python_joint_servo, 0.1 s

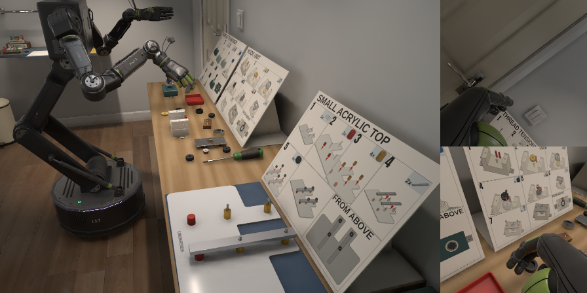R joints 21 44 -19 115 15 -85 94, 528 -322 99, 42 27 -87, 56 -83 1, 35, tips 14 22 124, 23 72 125, 6 72 125, -10 40 66, -21 39 60. L joints 12 43 3 135 -135 39 -76, 473 185 367, 44 -90 7, -90 -44 -4, 96, tips 15 12 123, 21 -106 124, 4 -106 125, -13 -107 122, -28 -104 102. Torso joints 407. Base. Camera 334 -1745 544, 21 86 -47, 97 -23 0
right.servo_j([0.363, 0.764, -0.332, 2.014, 0.258, -1.478, 1.633])
right.gripper.move(0.035)
right.move_thumb(0.014, 0.022, 0.124)
right.move_index(0.023, 0.072, 0.125)
right.move_middle(0.006, 0.072, 0.125)
right.move_ring(-0.010, 0.040, 0.066)
right.move_little(-0.021, 0.039, 0.060)
left.servo_j([0.215, 0.754, 0.046, 2.354, -2.364, 0.684, -1.327])
left.gripper.move(0.096)
left.move_thumb(0.015, 0.012, 0.123)
left.move_index(0.021, -0.106, 0.124)
left.move_middle(0.004, -0.106, 0.125)
left.move_ring(-0.013, -0.107, 0.122)
left.move_little(-0.028, -0.104, 0.102)
torso.move(0.407)
base.move(0.000, 0.000, 0.000)

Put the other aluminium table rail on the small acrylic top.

right.servo_j([0.487, 0.686, -0.465, 1.979, 0.256, -1.555, 1.536])
right.move_thumb(0.015, 0.022, 0.124)
right.move_little(-0.021, 0.039, 0.059)
left.servo_j([0.211, 0.755, 0.047, 2.353, -2.362, 0.680, -1.330])
torso.move(0.408)
